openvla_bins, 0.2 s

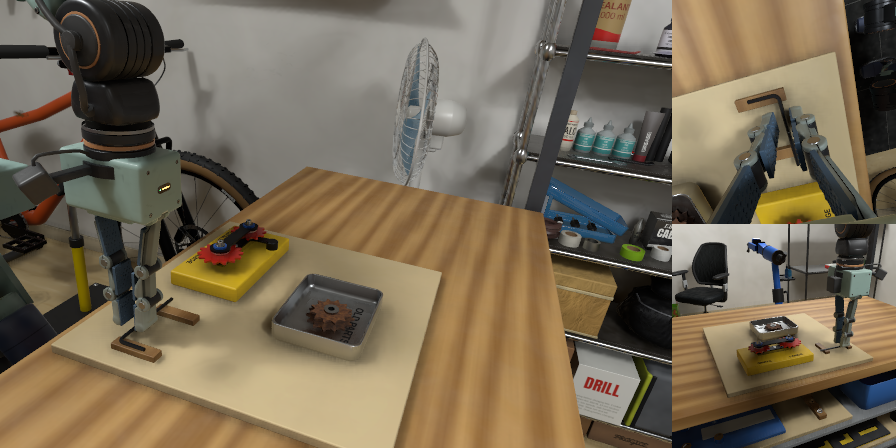R -225 93 531, -10 91 40, -94 -22 26, 16. Base. Camera 372, 10 -91 -41

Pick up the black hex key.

128 136 131 128 128 128 30 128 128 128
